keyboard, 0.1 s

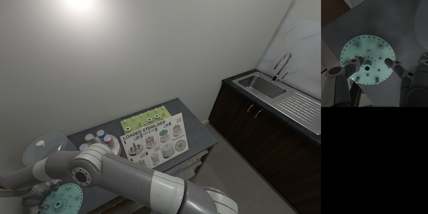R -594 838 151, -8 100 1, 4 -1 100, 58, tips 0 -42 176, 30 123 158, 0 40 178, -30 122 159. Base. Camera 906, 0 70 71, 100 0 0

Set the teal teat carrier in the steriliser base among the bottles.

> d8 s5 x9 middle 0 -1 0
